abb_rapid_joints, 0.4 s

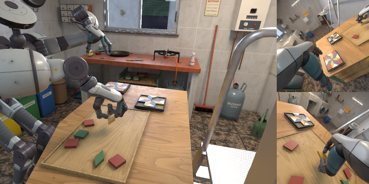R joints 140 58 -102 104 78 -53 31, 823 -253 62, 3 2 -100, 94 34 4, 12, tips 25 35 134, 27 78 135, 9 55 79. L joints 142 66 -68 136 86 -98 68, 550 220 244, 0 0 -100, -100 0 0, 119, tips 22 14 152, 30 -130 154, 6 -130 154. Torso joints 280. Camera 1055 -839 445, -19 90 -38, 97 22 4
T_ROB_R: MoveAbsJ [140.1,58.2,-101.9,103.5,78.2,-53.2,31.1], vmax, fine, tool0;
T_ROB_R: g_MoveTo 11.5;
T_ROB_R: Set_thumb [24.6,34.8,133.6];
T_ROB_R: Set_index [26.5,78.1,135.3];
T_ROB_R: Set_middle [8.6,55.3,79.2];
T_ROB_L: MoveAbsJ [142.3,65.8,-68.4,135.9,85.9,-97.8,68.2], vmax, fine, tool0;
T_ROB_L: g_MoveTo 119.0;
T_ROB_L: Set_thumb [21.5,13.6,151.9];
T_ROB_L: Set_index [29.9,-129.6,153.6];
T_ROB_L: Set_middle [5.8,-130.1,154.5];
Set_torso [280.4];

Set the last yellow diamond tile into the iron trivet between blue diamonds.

T_ROB_R: MoveAbsJ [139.7,46.5,-102.1,99.9,70.4,-56.8,48.3], vmax, fine, tool0;
T_ROB_R: g_MoveTo 0.0;
T_ROB_R: Set_thumb [25.2,42.3,130.3];
T_ROB_R: Set_index [28.2,70.1,131.6];
T_ROB_R: Set_middle [8.7,55.3,79.1];
T_ROB_L: MoveAbsJ [142.4,65.8,-68.3,135.8,86.1,-97.9,68.2], vmax, fine, tool0;
Set_torso [279.3];
